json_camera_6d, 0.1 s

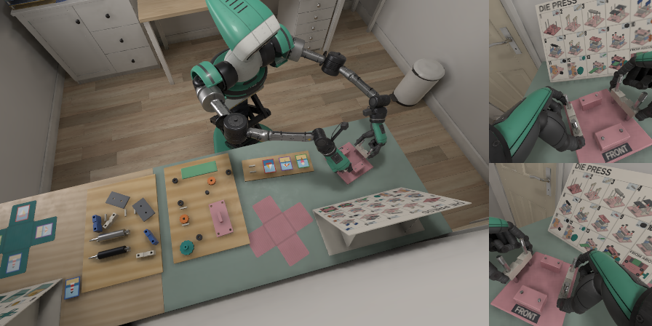R 438 3 1037, 40 17 90, 53 76 -38, 43, tips 15 7 124, 15 85 125, 6 45 63, -10 42 56, -22 42 51. L 548 -58 1065, -32 61 72, -54 -74 39, 45, tips 15 -5 124, 15 -83 125, 6 -45 62, -10 -43 56, -22 -42 51. Base. Camera 1021, -4 -43 -90
{"right": {"position": [0.438, 0.003, 1.037], "rotation": [0.743, -0.634, -0.215, 0.535, 0.756, -0.378], "gripper": 0.043, "thumb": [0.015, 0.007, 0.124], "index": [0.015, 0.085, 0.125], "middle": [0.006, 0.045, 0.063], "ring": [-0.010, 0.042, 0.056], "little": [-0.022, 0.042, 0.051]}, "left": {"position": [0.548, -0.058, 1.065], "rotation": [-0.778, 0.266, -0.569, -0.540, -0.745, 0.391], "gripper": 0.045, "thumb": [0.015, -0.005, 0.124], "index": [0.015, -0.083, 0.125], "middle": [0.006, -0.045, 0.062], "ring": [-0.010, -0.043, 0.056], "little": [-0.022, -0.042, 0.051]}, "base": [0.000, 0.000, 0.000]}

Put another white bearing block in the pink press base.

{"right": {"position": [0.438, 0.012, 1.058], "rotation": [0.743, -0.633, -0.215, 0.535, 0.756, -0.378], "gripper": 0.028, "thumb": [0.016, 0.037, 0.121], "index": [0.018, 0.054, 0.120], "middle": [0.006, 0.045, 0.063], "ring": [-0.011, 0.042, 0.056], "little": [-0.021, 0.041, 0.052]}, "left": {"position": [0.548, -0.048, 1.087], "rotation": [-0.777, 0.272, -0.568, -0.541, -0.749, 0.382], "gripper": 0.030, "thumb": [0.017, -0.035, 0.121], "index": [0.018, -0.053, 0.119], "middle": [0.006, -0.045, 0.062], "ring": [-0.011, -0.043, 0.056], "little": [-0.021, -0.041, 0.052]}, "base": [0.000, 0.000, 0.000]}
